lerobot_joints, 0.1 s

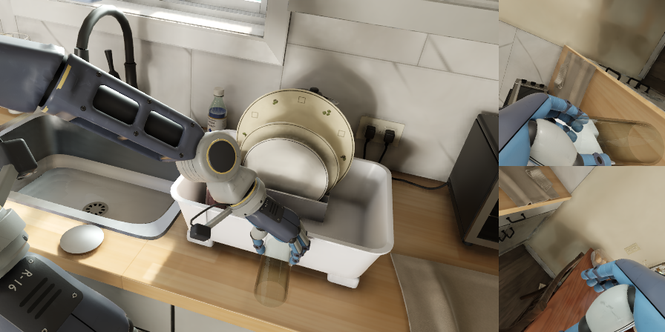R joints -34 -6 8 98 -27 61 50, 542 101 308, 0 0 -100, 100 0 0, 81, tips 13 -10 103, 18 89 104, 3 90 105, -11 90 102. L joints 70 18 32 108 27 19 -71, 622 461 124, 7 26 -96, -100 1 -7, 42, tips 13 -12 104, 17 -67 105, 3 -66 105, -10 -59 102. Torso joints 487. Camera 664 -18 598, -18 82 -54, 96 28 10
{"right_j1.pos": -34.4, "right_j2.pos": -5.5, "right_j3.pos": 8.2, "right_j4.pos": 98.2, "right_j5.pos": -26.8, "right_j6.pos": 61.2, "right_j7.pos": 50.3, "right_grip.pos": 100, "right_thumb_x.pos": 12.5, "right_thumb_y.pos": -10.3, "right_thumb_z.pos": 103.3, "right_index_x.pos": 17.8, "right_index_y.pos": 89.0, "right_index_z.pos": 104.3, "right_middle_x.pos": 3.3, "right_middle_y.pos": 89.6, "right_middle_z.pos": 105.3, "right_ring_x.pos": -10.6, "right_ring_y.pos": 89.9, "right_ring_z.pos": 102.2, "left_j1.pos": 70.0, "left_j2.pos": 17.9, "left_j3.pos": 31.7, "left_j4.pos": 108.2, "left_j5.pos": 26.6, "left_j6.pos": 18.5, "left_j7.pos": -70.8, "left_grip.pos": 52, "left_thumb_x.pos": 12.9, "left_thumb_y.pos": -12.1, "left_thumb_z.pos": 104.3, "left_index_x.pos": 17.4, "left_index_y.pos": -67.2, "left_index_z.pos": 105.2, "left_middle_x.pos": 3.0, "left_middle_y.pos": -66.4, "left_middle_z.pos": 105.3, "left_ring_x.pos": -10.4, "left_ring_y.pos": -59.4, "left_ring_z.pos": 102.2, "t1.pos": 487.0}

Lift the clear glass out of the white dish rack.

{"right_j1.pos": -34.4, "right_j2.pos": -5.5, "right_j3.pos": 8.2, "right_j4.pos": 98.2, "right_j5.pos": -26.8, "right_j6.pos": 61.2, "right_j7.pos": 50.3, "right_grip.pos": 100, "right_thumb_x.pos": 12.5, "right_thumb_y.pos": -10.3, "right_thumb_z.pos": 103.3, "right_index_x.pos": 17.8, "right_index_y.pos": 89.0, "right_index_z.pos": 104.3, "right_middle_x.pos": 3.3, "right_middle_y.pos": 89.6, "right_middle_z.pos": 105.3, "right_ring_x.pos": -10.6, "right_ring_y.pos": 89.9, "right_ring_z.pos": 102.2, "left_j1.pos": 70.7, "left_j2.pos": 19.3, "left_j3.pos": 32.7, "left_j4.pos": 109.3, "left_j5.pos": 27.1, "left_j6.pos": 16.3, "left_j7.pos": -72.1, "left_grip.pos": 34, "left_thumb_x.pos": 15.6, "left_thumb_y.pos": -51.0, "left_thumb_z.pos": 89.7, "left_index_x.pos": 17.0, "left_index_y.pos": -41.1, "left_index_z.pos": 98.3, "left_middle_x.pos": 3.6, "left_middle_y.pos": -51.7, "left_middle_z.pos": 101.1, "left_ring_x.pos": -10.3, "left_ring_y.pos": -58.9, "left_ring_z.pos": 102.2, "t1.pos": 487.1}
